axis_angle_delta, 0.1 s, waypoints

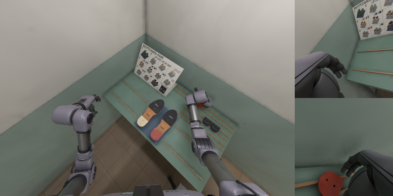R 492 -474 857, 0 0 -100, 3 -100 0, 58, tips 15 10 125, 24 83 125, 5 84 125, -11 40 66, -27 38 60. L 430 310 1058, 0 0 -100, -100 0 0, 63, tips 15 -7 124, 24 -86 125, 5 -86 125, -11 -40 66, -27 -38 59. Base. Camera 219 -2 1652, 39 -2 -92, -4 -100 0

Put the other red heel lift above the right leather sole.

right position: 0.2 -0.6 -0.7; rotation: -0.12 0.01 -0.99 3.0; gripper: 5.8; thumb: 0.0 0.0 0.0; index: 0.0 0.0 0.0; middle: 0.0 0.0 0.0; ring: 0.0 0.0 0.1; little: 0.0 0.0 0.0
left position: 0.0 0.0 0.0; rotation: 0.52 0.54 -0.66 0.4; gripper: 6.4; thumb: 0.0 0.0 0.0; index: 0.0 0.0 0.0; middle: 0.0 0.0 0.0; ring: 0.0 0.0 0.0; little: 0.0 0.0 0.0
base: 0.0 0.0 0.0
